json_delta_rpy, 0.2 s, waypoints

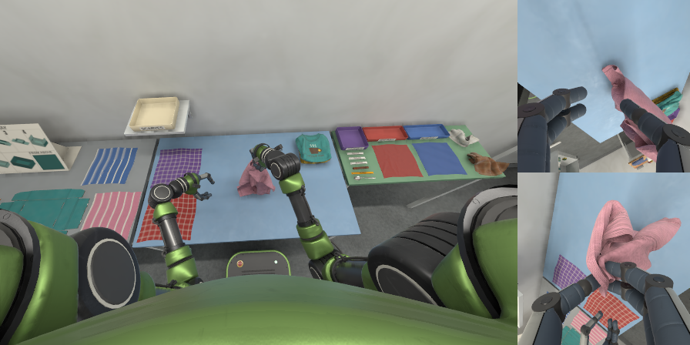R 517 -9 1102, 35 24 -91, -75 -51 -42, 0, tips 0 -7 142, 12 9 145, -12 8 145. L 446 210 997, 19 -44 -88, 85 -37 37, 40, tips 0 28 145, 12 -28 146, -12 -28 146. Base. Camera 97 -2 1774, 48 -2 -88, -4 -100 0

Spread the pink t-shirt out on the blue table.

{"right": {"position": {"x": 40.6, "y": -15.4, "z": -29.7}, "rotation": {"roll": 1.0, "pitch": 0.0, "yaw": -2.5}, "thumb": {"thumb_x": 0.0, "thumb_y": 13.7, "thumb_z": -6.9}, "index": {"index_x": 0.0, "index_y": -11.9, "index_z": -5.2}, "middle": {"middle_x": 0.0, "middle_y": -12.0, "middle_z": -5.0}}, "left": {"position": {"x": -7.4, "y": -5.6, "z": -23.0}, "rotation": {"roll": 4.5, "pitch": 0.4, "yaw": -2.0}, "grip": 0.27, "thumb": {"thumb_x": 0.0, "thumb_y": -1.0, "thumb_z": 0.0}, "index": {"index_x": 0.0, "index_y": 2.0, "index_z": 0.0}, "middle": {"middle_x": 0.0, "middle_y": 3.0, "middle_z": 0.0}}, "base": {"forward": 0.1, "left": -0.2, "turn_left": 0.0}}
